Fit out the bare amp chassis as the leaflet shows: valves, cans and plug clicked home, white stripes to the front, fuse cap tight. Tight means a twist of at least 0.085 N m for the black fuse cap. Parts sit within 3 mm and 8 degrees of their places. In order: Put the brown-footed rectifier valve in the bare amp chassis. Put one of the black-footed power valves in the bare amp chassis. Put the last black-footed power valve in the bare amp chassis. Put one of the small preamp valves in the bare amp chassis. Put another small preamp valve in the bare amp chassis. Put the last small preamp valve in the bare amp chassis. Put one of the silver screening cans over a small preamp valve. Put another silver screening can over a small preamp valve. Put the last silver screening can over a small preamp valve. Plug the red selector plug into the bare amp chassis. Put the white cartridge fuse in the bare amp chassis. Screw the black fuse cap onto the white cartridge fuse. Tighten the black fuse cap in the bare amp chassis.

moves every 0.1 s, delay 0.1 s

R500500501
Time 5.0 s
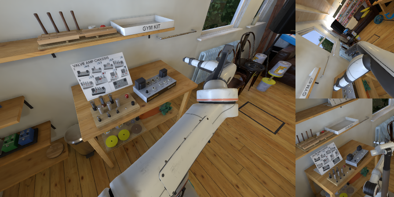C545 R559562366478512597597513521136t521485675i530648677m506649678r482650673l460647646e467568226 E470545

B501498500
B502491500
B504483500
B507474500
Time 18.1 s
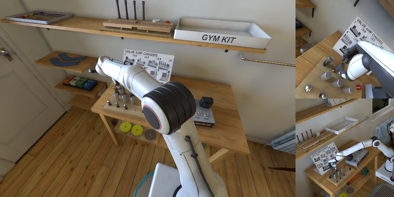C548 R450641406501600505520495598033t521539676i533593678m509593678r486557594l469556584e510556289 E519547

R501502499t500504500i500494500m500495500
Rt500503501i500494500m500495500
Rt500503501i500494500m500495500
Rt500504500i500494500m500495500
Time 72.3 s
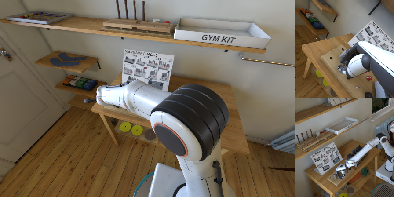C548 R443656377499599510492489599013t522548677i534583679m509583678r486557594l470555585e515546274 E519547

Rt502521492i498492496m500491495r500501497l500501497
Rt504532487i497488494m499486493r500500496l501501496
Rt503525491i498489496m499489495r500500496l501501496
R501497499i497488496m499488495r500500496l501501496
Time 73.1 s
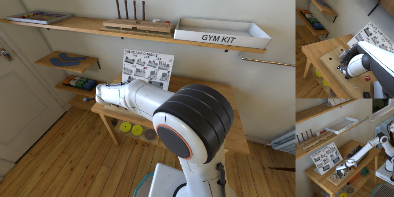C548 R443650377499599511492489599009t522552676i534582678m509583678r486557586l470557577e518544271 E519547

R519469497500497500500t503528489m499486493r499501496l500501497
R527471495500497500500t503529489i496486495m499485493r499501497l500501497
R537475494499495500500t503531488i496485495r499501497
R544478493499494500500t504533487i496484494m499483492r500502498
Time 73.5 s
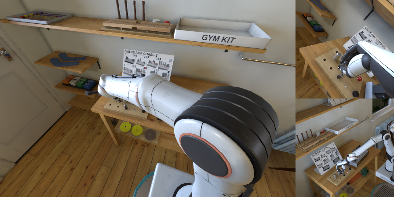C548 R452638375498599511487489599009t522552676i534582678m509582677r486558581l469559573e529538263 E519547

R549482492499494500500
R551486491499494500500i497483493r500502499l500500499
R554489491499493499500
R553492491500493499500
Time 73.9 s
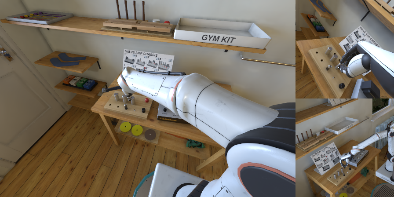C548 R474631372497599510477490597009t522552676i534581678m509582678r486560580l469559572e541535251 E519547

R549494492500493500500
R547496493499494499500
R544497493499494499500
R544499493499493499500
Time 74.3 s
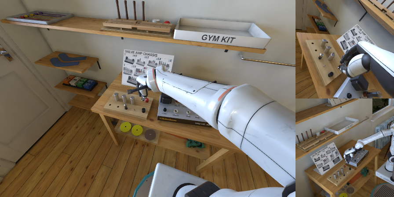C548 R497628369496599510466489593008t522552676i534581678m509582678r486561579l469559572e546535240 E519547

R543499493499493499500
R545500492499493499500
R547500492499493499500
R549500492499493499500
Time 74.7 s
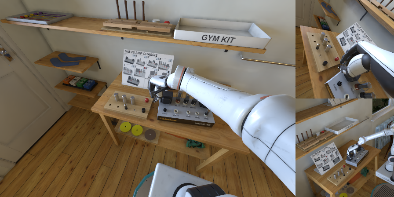C548 R514628366496599510457489590008t522552676i534581678m509582678r486561579l469559572e545535235 E519547

R552502492499492499500
R553502491499492499500
R552503491498493499500
R554504491498493499500
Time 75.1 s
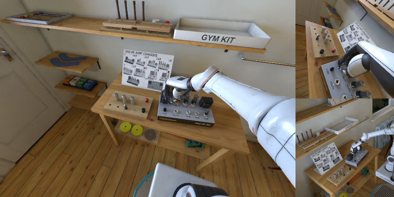C548 R536629363495599510447489584008t522552676i534581678m509582678r486561579l469559572e543535237 E519547

R554506491498493499500
R552506492498493499500
R551507491498494499500
R548509492498495499500
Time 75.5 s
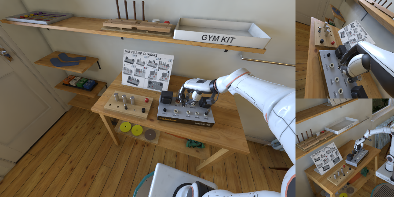C548 R559631359494599509439489578008t522552676i534581678m509582678r486561579l469559572e546535246 E519547

R541511493498496499500
R533513494498497499500
R524514495498498499500
R515515497498498499500
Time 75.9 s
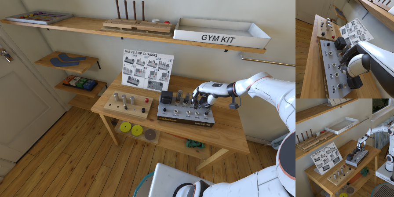C548 R576635357493599508435489575008t522552676i534581678m509582678r486561579l469559572e552536254 E519547

R507514498
R502509499
R500503499
hold
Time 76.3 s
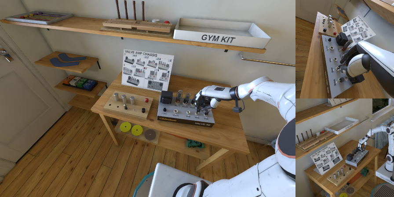C548 R579640356493600506434491574008t522552676i534581678m509582678r486561579l469559572e554536256 E519547

hold
hold
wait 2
R499500499
hold
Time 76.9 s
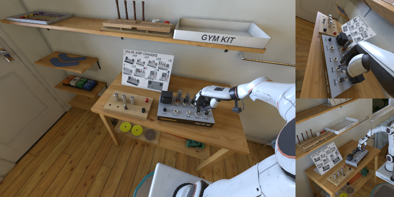C548 R579641356494600506434491574008t522552676i534581678m509582678r486561579l469559572e553536256 E519547

hold
hold
R500502500500500499500
R500504501501500498500
R500504500
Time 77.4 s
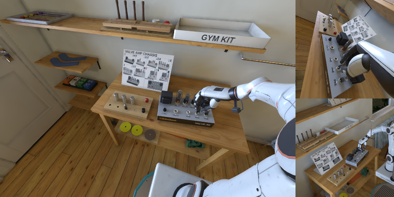C548 R579642357495600507433492574008t522552676i534581678m509582678r486561579l469559572e553536256 E519547

R500503499500500499500
R501504499
R500505499
R500505499
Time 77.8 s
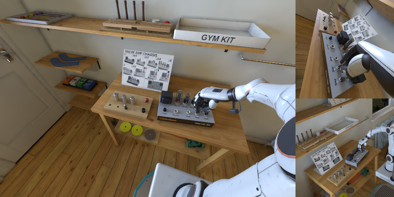C548 R579644356496600507433492574008t522552676i534581678m509582678r486561579l469559572e554536256 E519547

R500504499t505532487
R500506499
R500510499
R500513499
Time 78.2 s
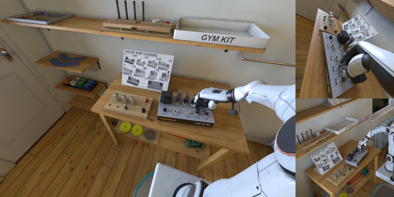C547 R579645357496600507433492574008t522552676i534581678m509582677r486561579l469559572e554536257 E519547

R500515499t504533486i496485494m499484493
hold
hold
R500509499
R500504499
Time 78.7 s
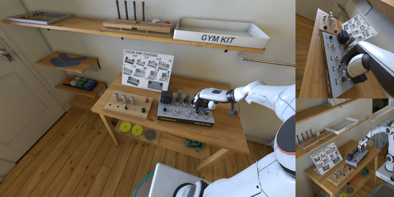C547 R579645357496600507433492574008t522552676i534582678m509582677r486561579l469559572e554536257 E519547

R500500500
R500497500
R500497499
R500497499
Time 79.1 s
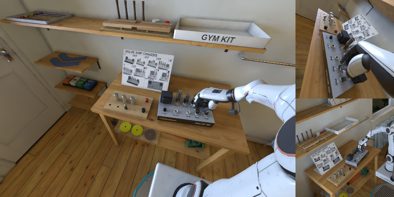C548 R579645356496600507433492574009t522552676i534582678m509583678r486561579l469559572e554536257 E519547

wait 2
R500498500t502517494i498492497m499492496
R500499500t500501500i500499500m500499500
Rt500499500i500501500m500501500
Rt500499500i500502500m500502500
Rt500499500i500502500m500502500
R500500499t500498500i500503500m500503500
Rt500494500i499506500m500506500r500500504l501498505
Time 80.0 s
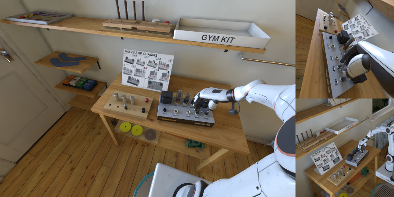C548 R579645357496600507433492574016t522548676i534586678m509586678r486561579l469559572e554536257 E519547

Rt499493500i499506500r500498505
Rt500495500i499504500m500503500r500497510l501498508
R500498499i500501500l501499506
R500490499r500500505l500500504
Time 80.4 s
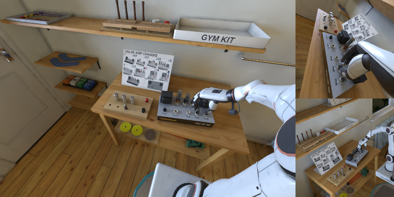C548 R579644356496600507433492574027t522542676i533591678m509590678r486558590l470556581e554536257 E519547

R500481499r500500503l500500502
R498478500501500500500r500500503l500500502
R495480500i500501500m500501500
R487485501501499501500r500499502l501500502
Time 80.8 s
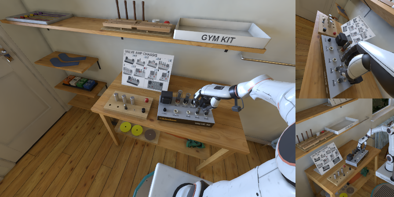C548 R578636357496600508434492574027t522542676i534591678m509590678r486558592l469556583e551535253 E519547

R478490502503499501500l501499501
R468493503504499501500l501499501
R460494504506498501500
R453496504508498502500
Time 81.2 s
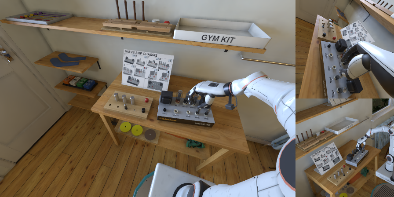C548 R564633359495599513432487572028t522542676i534591678m509591678r486557594l470555584e546535247 E519547

R450497504508498502500
R449499505509497502500
R449500505509497503500
R449501505508497503500
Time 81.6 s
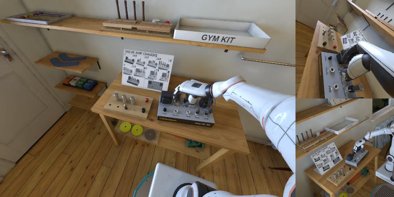C548 R539632362491596526430476567028t522542676i534591678m509591678r486557594l470555584e543535239 E519547

R448501506507497502500
R448502506505497501500
R448502506504496501500
R449502507502496501500
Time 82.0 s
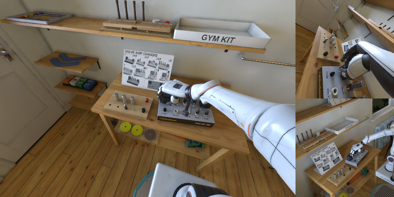C548 R518633365490595530427472562028t522542676i534591678m509591678r486557594l470555584e544535236 E519547

R448502507499497501500
R448502508497497501500
R449503508496496500500
R448504509495496500500
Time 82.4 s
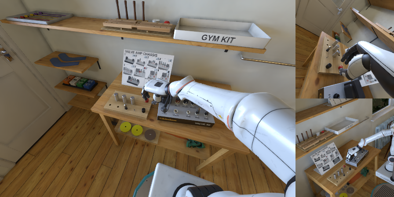C548 R495635368490596525424476560028t522542676i534591678m509591678r486557594l470555584e545535245 E519547

R448505509494497500500
R449506508494498500500
R452507508494498500500
R457509507494498500500
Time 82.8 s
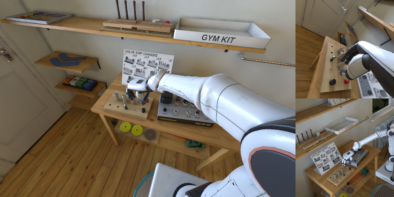C548 R470639371491599512421486559028t522542676i534591678m509591678r486557594l470555584e540536259 E519547

R463510506496498500500
R472512505497498501500
R481513503498499501500
R490514502499500501500
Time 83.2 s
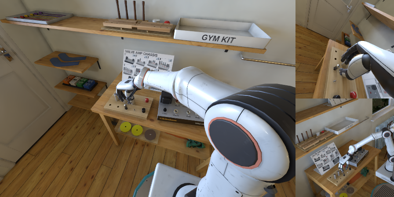C548 R460644373492599507419490558028t522542676i534591678m509591678r486557594l470555584e534539268 E519547

R496513500
R500509500500500501500
hold
hold
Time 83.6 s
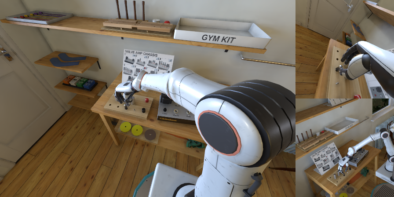C548 R459648373492599506419490558028t522542676i534591678m509591678r486557594l470555584e533540271 E519547

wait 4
R501499499
hold
hold
R501501500
R501504500
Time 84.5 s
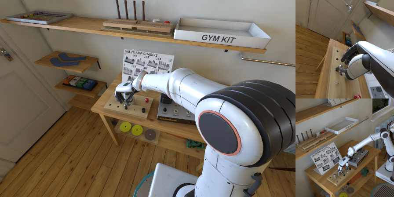C548 R459648373491599506420489558028t522542676i534591678m509591678r486557594l470555584e533540271 E519547

R501508500
R501511499
R501512499
R501511499t500502500i500497500m500497500
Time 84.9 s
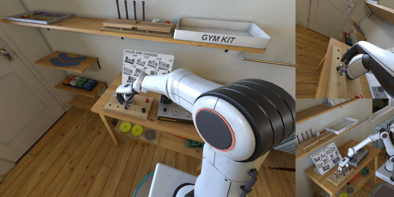C548 R459652373491599506419490558028t522542676i534591678m509591678r486557594l470555584e532541273 E519547

R501509499t500504500i500495500m500495500
R501506499i500495500m500495500
Rt500504500i500495500m500495500
Rt499503500i500495500m500495500
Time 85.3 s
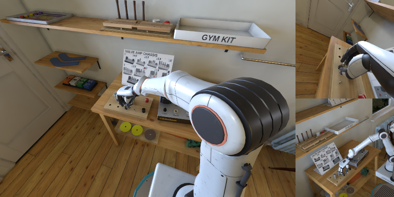C548 R459656373491599506420489558019t522546676i534587678m509586678r486557594l470555584e531541274 E519547

Rt499503500i500495500m500495500
Rt500503500i500494500m500494500
Rt500499500i500494500m500499500
Rt501512497i499494498m499494497r500501498l500500499
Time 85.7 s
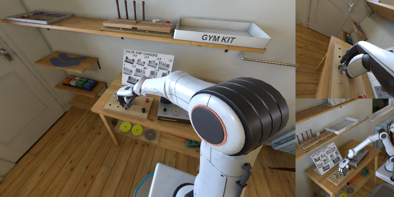C548 R459656373491599506420489558013t521547677i534581679m509581679r486557594l470555584e531541274 E519547

Rt503526491i497490495m499489494r500500496l500500496
Rt504532488i497488494m499487493r500500496l501501496
R501498500t503524491i498490496m500490495r500500496l501501496
R501490499t502524492i498487496m500488495r500500496l501501496
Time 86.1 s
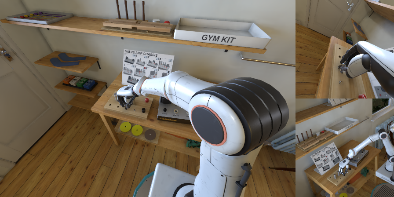C548 R459656373491599506420489558009t522551676i534581678m509581678r486557589l470556580e531541274 E519547

R503482499501500500500t502523492r500500496
R510480498502500500500t502525491i497486495m499487494r500501496l500501497
R518483496502500501500t502526491m499486494r500501496l500501497
R529485494504500501500r499501496l500501497
